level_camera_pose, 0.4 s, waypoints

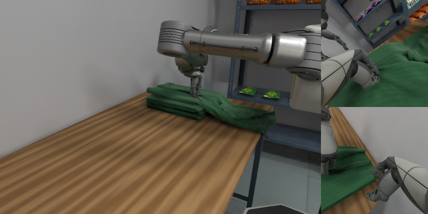R 161 313 1396, -3 100 0, -100 -3 -1, 59, tips 13 14 134, 25 88 135, 7 89 136, -11 89 131. L 181 397 1215, 2 100 3, -49 4 -87, 5, tips 16 -38 135, 25 -57 135, 7 -60 135, -11 -54 131. Base. Camera 475, 0 36 93, 100 0 0
R540578599497600500400497499059t500500500i500500500m500500500r500500500 L545599554502600503451504413005t500500500i500500500m500500500r500500500 B500500500

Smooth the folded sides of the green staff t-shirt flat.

L544594555502600503451504413003t500499500m500500501r500499500
